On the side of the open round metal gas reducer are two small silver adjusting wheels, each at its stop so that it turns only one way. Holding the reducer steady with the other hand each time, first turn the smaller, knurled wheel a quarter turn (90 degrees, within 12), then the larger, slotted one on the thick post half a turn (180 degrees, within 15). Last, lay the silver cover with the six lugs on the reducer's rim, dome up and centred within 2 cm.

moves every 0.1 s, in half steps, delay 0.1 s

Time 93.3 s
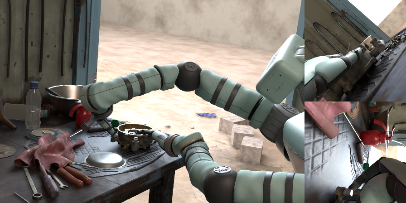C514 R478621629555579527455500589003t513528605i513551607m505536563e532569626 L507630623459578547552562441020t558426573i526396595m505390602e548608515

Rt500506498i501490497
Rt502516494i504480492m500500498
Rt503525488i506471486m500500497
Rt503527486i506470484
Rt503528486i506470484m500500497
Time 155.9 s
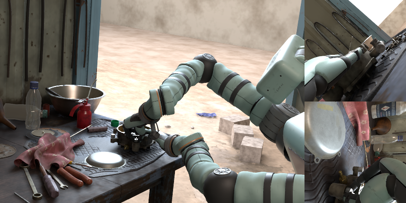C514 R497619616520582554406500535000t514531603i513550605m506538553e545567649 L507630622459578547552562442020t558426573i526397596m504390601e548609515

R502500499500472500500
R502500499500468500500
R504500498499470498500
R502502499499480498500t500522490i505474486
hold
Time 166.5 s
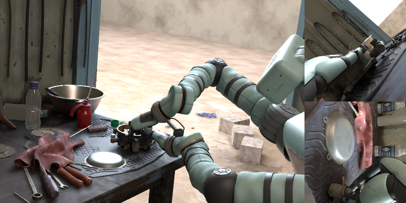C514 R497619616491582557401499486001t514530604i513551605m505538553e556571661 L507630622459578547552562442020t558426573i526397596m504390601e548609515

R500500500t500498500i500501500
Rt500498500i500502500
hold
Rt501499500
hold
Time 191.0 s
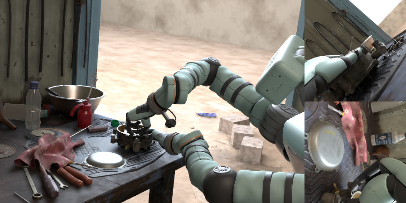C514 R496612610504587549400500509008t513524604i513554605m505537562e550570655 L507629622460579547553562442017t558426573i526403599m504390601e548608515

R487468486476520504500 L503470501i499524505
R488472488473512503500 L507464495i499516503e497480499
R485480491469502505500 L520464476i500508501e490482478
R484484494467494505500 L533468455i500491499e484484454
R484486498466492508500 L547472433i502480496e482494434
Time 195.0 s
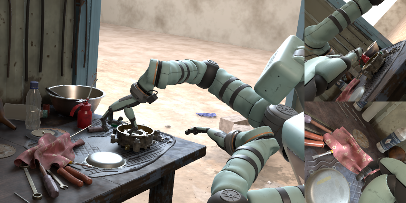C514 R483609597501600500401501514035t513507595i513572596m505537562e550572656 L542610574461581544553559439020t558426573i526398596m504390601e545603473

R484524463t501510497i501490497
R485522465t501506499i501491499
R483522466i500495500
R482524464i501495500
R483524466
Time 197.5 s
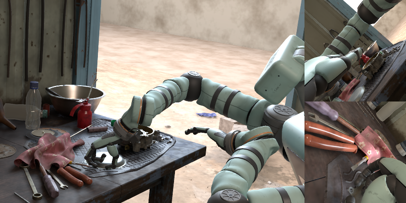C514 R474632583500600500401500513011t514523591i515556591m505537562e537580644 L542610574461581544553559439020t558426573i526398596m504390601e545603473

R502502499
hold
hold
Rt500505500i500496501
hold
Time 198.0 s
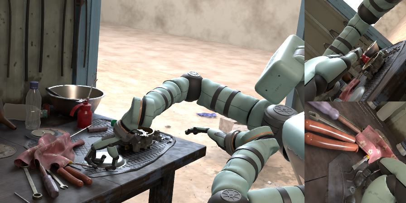C514 R474632583500600500401500513011t514523590i515556591m505537562e537581644 L542610574461581544553559439020t558426573i526398596m504390601e545603472

hold
Ri501495500
hold
Rt500501500i500495500
Rt500501500i500496500
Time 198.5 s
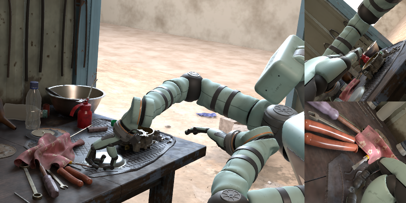C514 R474632583500600500401500513003t514528590i515551591m505537562e537581644 L542610574461581544553559439020t558426573i526398596m504390601e545603472

Rt500502500i500496501
Rt500503500i500501500
Rt500504500
Rt500504500
hold
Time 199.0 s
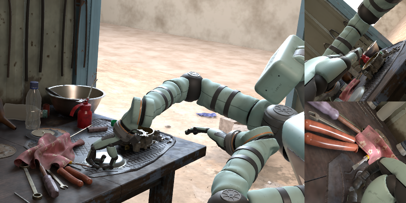C514 R474632583500600500401500513000t514530590i515550591m505537562e537581644 L542610574461581544553559439020t558426573i526398596m504390601e545603472

Rt501504500
hold
Rt501499499
Rt500501498i500497499m500500499
Rt501502498m500500497
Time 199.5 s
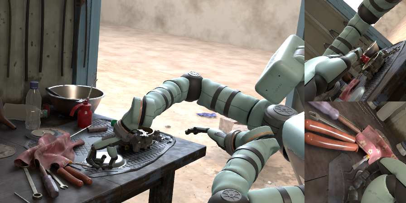C514 R475632583500600500401500513000t514533591i515551591m505537562e537581644 L542610574461581544553559439020t558426573i526398596m504390601e545603472

hold
Rm500500497
Rm500500497
hold
Rm500500497
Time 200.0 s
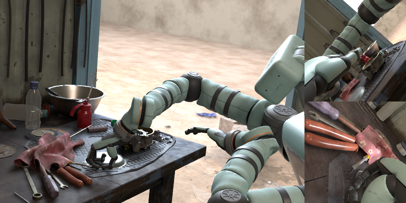C514 R474633583500600500401500513000t515532590i515550591m505537558e537581644 L542610574461581544553559439020t558426573i526398596m504390601e545603472

hold
hold
Rm500501498e495518498
Re494536501
Rt500503499e491554500
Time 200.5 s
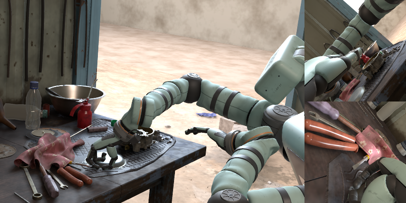C514 R474633583500600500401500513000t515532590i515550591m505537555e537582644 L542610574461581544553559439020t558426573i526398596m504390601e545603473

Re490562498
Re491566495
Re493568490
Re494570487
R504496498498500501500e495554489
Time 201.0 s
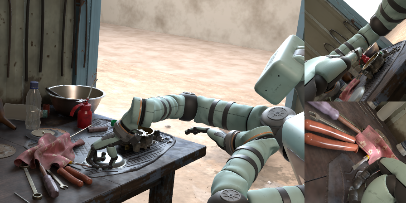C514 R474632583500600500401500513000t515533590i515550591m505538554e535597644 L542610574461581544553559439020t558426573i526398596m504390601e545603472

R502490499496500500500e498528496
R502482499492500501500i500497499
R503476501486500504500t500502499i500498499m500500501
R503472503482500504500t500501499m500499502
R503468503479500503500
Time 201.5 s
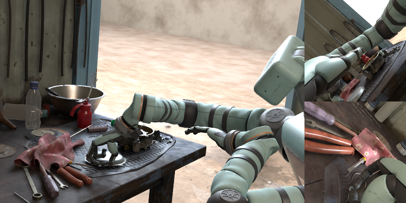C514 R474629583499600491401500513000t514533590i515550591m505538554e536603645 L542610574461581544553559439020t558426573i526398596m504390601e545603473

R504466505475500502500m500499502
R504462509473500503500t500502499
R503462512471500504500
R503464512471500504500t500503499i500497499m500501500
R504464514471500504500i501497499m500501499
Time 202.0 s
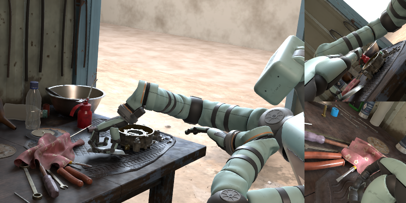C514 R475621584496595470401500513000t514533590i515550591m505536557e541602653 L542610574461581544553559439020t558426573i526398596m504390601e545603473

R505464515471500504500m500501498
R505466517471500504500i501496498
R504468520471500504500
R506470524471500504500
R506472524471500504500
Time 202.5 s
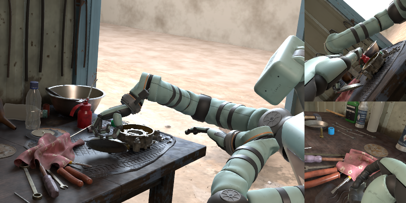C514 R475611589493581442401501513000t514533590i515550592m505538555e549602661 L542610574461581544553559439020t558426573i526398596m504390601e545603472

R506474524471500504500
R505474526471500504500
R506476528471500504500
R508478527471500504500
R507480530473500503500e525530513
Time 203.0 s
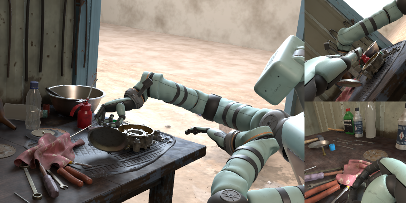C514 R476605595490562422401501513000t514533591i515550591m505538555e559602668 L542610574461581544553559439020t558426573i526398596m504390601e545603472

R507482530473500503500
R507486530471500504500
R507488532474500505500
R506488534482500504500
R507488536492500501500e508530499
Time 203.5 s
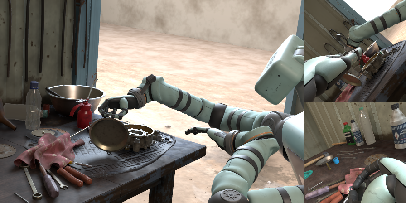C514 R477600604488540409401500513000t514533591i515550591m505538555e566611672 L542610574461581544553559439020t558426573i526398596m504390601e545603472

R508492527t501502499i500498499
R505494511500500500500m500500501
hold
Rm500499502
hold
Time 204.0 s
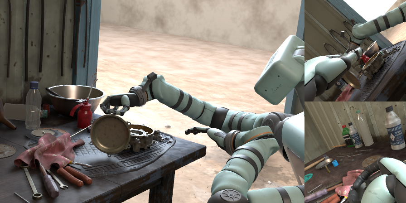C514 R478599609488538408401500513000t514532591i515550591m505537555e568614672 L542610574461581544553559439020t558426573i526398596m504390601e545603472

R504488498
R504474498
R504458498
R504440498
R503432503
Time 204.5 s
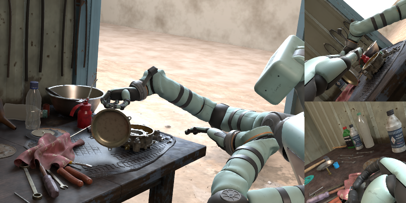C514 R478593609489538408401500513000t514532591i515550591m505536557e568611672 L542610574461581544553559439020t558426573i526398596m504390601e545603472

R506438508500498500500
R510454524500496500500
R515476544498492501500i501497499
R516488556498488501500i501497498
R518494562500488500500t501503498m500501499
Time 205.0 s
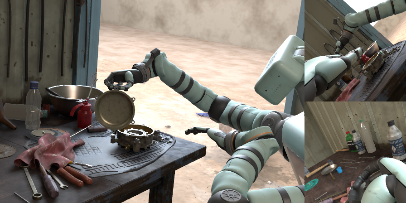C514 R480582616493538408400500508000t514532591i515550592m505536557e567605673 L542610574461581544553559439020t558426573i526398596m504390601e545603472

R519496564501488502500i501496498
R521498563501486502500m500501498
R521498563502486499500i500497498
R518496562502488499500
R518496562500488500500e486498493
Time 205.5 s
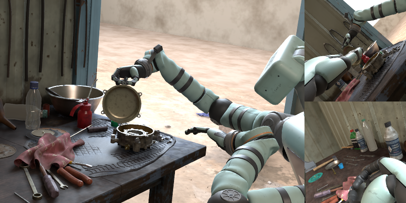C514 R485582634504538408400500496000t515532591i516550591m505538555e568607673 L542610574461581544553559439020t558426573i526398596m504390601e545603472

R521496563500486500500e475504487
R521496563500486500500e469500483
R518498562502488499500e466492482
R518500556502488499500e468486481
R516508546502490499500e471488484
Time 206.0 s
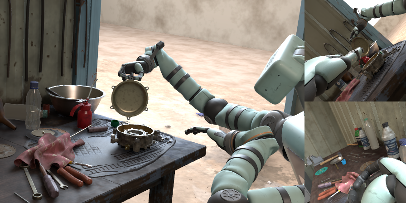C514 R489582652514538409401500484000t515532591i515550591m505538555e563606671 L542610574461581544553559439020t558426573i526398596m504390601e545603472

R511518530502494499500e478502485
R507532512e484524488
R505534498e492532491
R505526487500498500500
R508514479
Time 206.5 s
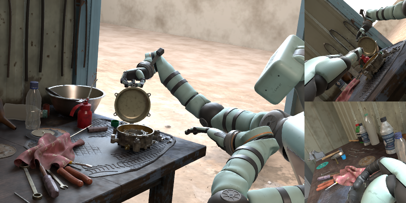C514 R491589657518538409402500480000t515532591i515550591m505538555e560609668 L542610574461581544553559439020t558426573i526398596m504390601e545603472

R510502472
R509496470
R508494468
R510494467
R510494467
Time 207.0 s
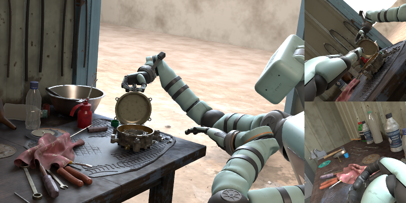C514 R493591649519538410402500480000t515532591i515550591m505538555e562616668 L542610574461581544553559439020t558426573i526398596m504390601e545603472

R511498465
R510500463503500501500
R509502466512500501500e494516492
R509502466521500504500e493506494
R509504466529500507500
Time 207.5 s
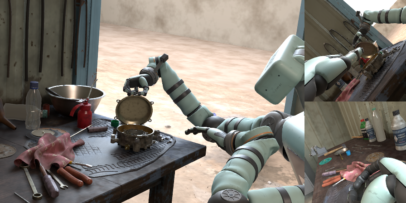C514 R494592640518544412402501480000t515532591i515550591m505538555e563621667 L542611574461581544553559439020t558426573i526398596m504390601e545603472

R512506467532500508500
R510508467532500508500
R508510468532500508500
R508512468533500505500
R509514470533500505500
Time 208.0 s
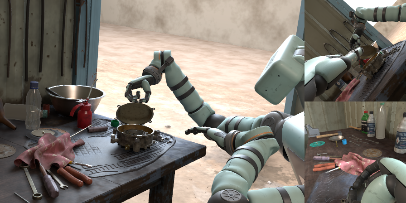C514 R496596632514569429402500480000t515532591i515550591m505538555e564620668 L542610574461581544553559439020t558426573i526398596m504390601e545603472

R509516470532498508500
R509518470532498508500
R510520472531500506500
R508522474531500506500
R507522475531500506500
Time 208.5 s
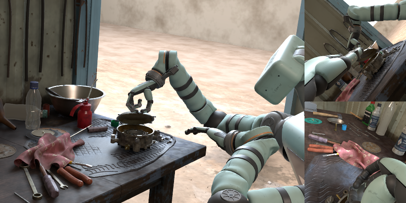C514 R498603625510588454402500480000t515532590i515550591m505538555e565617669 L542610574461581544553559439020t558426573i526398596m504390601e545603472

R506522478529500507500
R507524482527500508500
R506526484527500506500e493502494
R505524487526500504500e491502495
R506520489524500505500e491500495
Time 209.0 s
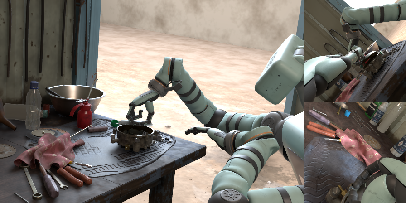C514 R498611621504598479402500480000t515532590i515550591m505538555e565616669 L542610574461581544553559439020t558426573i526398596m504390601e545603472

R505518491519500505500i501497499
R504514494517500504500t499502499i500498500m500500501
R504514494514500503500
R504512494512500503500t500502499m500499502
R503506497510500502500
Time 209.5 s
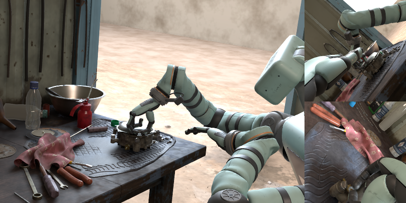C514 R499617620501600495402500480000t514532590i515550591m505538555e564615669 L542610574461581544553559439020t558426573i526398596m504390601e545603472

R502500499
hold
hold
hold
Rt500501500i500499500
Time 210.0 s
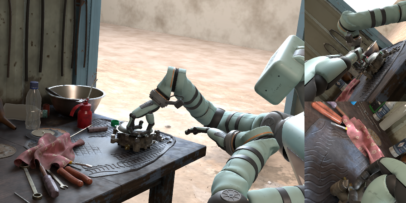C514 R499618620500600500402500480000t514532590i515550592m505537556e564615669 L542610574461581544553559439020t558426573i526398596m504390601e545603472

Rt499500500i500500501
Rt500499500i500501500
Rt500498500i500502500
Rt500497500i499503500
Rt500494500i499505500
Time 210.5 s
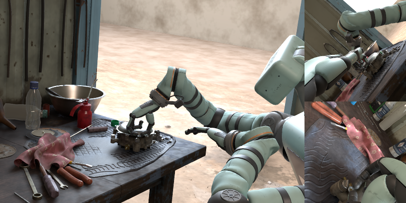C514 R499618620500600499402500480000t514532590i515550592m505537556e564615669 L542610574461581544553559439020t558426573i526398596m504390601e545603472

Rt500490500i499509500m500500503
Ri499509500m500500504
Ri499508499m500500505
Ri500502500
Ri500498500
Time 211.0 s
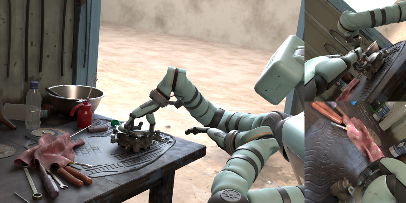C514 R499618620501600499402500480014t514522590i514560591m505536560e564615669 L542610574461581544553559439020t558426573i526398596m504390601e545603472

Rm500500501
hold
hold
R504492498
R504486498
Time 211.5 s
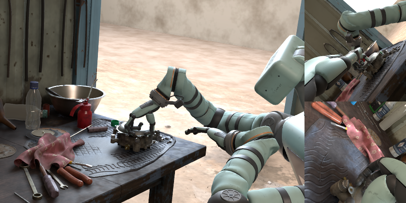C514 R499618620501600499402500480014t514521590i514558591m505536562e564615669 L542610574461581544553559439020t558426573i526398596m504390601e545603472

R504478498
R504470498
R514460498e497472503
R530448498e503462507
R547434497e515448513
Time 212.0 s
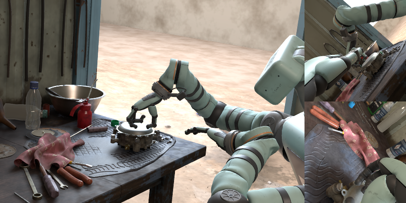C514 R500612619500600499402500480014t514521590i514558591m505536562e564609670 L542610574461581544553559439020t558426573i526398596m504390601e545603472

R561426495e522438515
R568422496e525436511
R568422496e526438510
R561430495e524446505
R549448496e516462502
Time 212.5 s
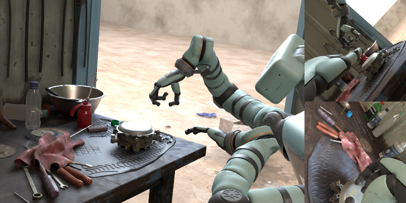C514 R517591619500600500402500480014t514521590i514558591m505536562e570593674 L542610574461581544553559439020t558426573i526398596m504390601e545603472

R530466498e505476498
R513482501
hold
hold
hold
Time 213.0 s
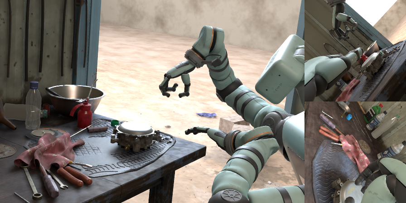C514 R522586618500600499402500480014t514521590i514558591m505536562e572587674 L542610574461581544553559439020t558426573i526398596m504390601e545603472

hold
hold
R504496500
hold
hold
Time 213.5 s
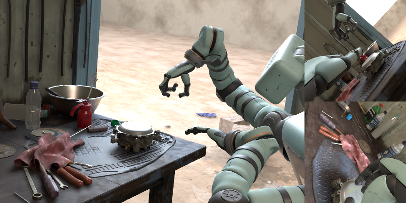C514 R522586619500600499402500480014t514521590i514558591m505536562e572587674 L542610574461581544553559439020t558426573i526398596m504390601e545603472

hold
hold
hold
hold
hold
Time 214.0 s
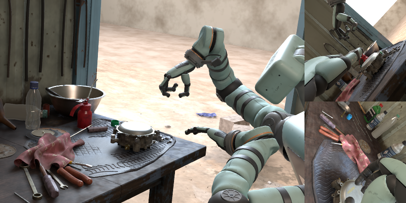C514 R522586619500600499402500480014t514521590i514558591m505536562e572587674 L542610574461581544553559439020t558426573i526398596m504390601e545603472

hold
hold
hold
hold
hold
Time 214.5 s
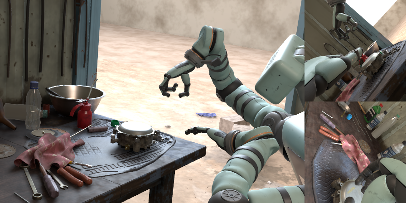C514 R522586619500600499402500480014t514521590i514558591m505536562e572587674 L542610574461581544553559439020t558426573i526398596m504390601e545603472

hold
hold
hold
hold
hold
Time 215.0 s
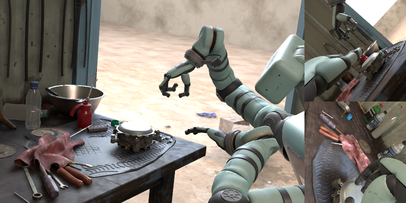C514 R522586619500600499402500480014t514521590i514558591m505536562e572587674 L542610574461581544553559439020t558426573i526398596m504390601e545603472

done
